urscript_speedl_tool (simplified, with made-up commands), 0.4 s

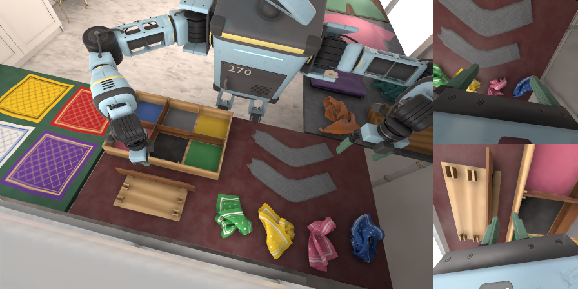R -208 682 328, 2 100 1, -16 -1 99, 28. L 519 532 306, 1 100 0, 98 -1 -21, 110. Base. Camera 793, 7 86 51, 100 -9 0

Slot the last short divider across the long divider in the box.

right: speedl(in_tool([0.007, -0.086, 0.003, 0.01, 0.03, 0.64]), a=5)
right: rq_move(190)
left: speedl(in_tool([0.000, 0.000, 0.000, 0.00, 0.00, 0.00]), a=5)
left: rq_move(0)
set_base([0.000, 0.000, 0.000])
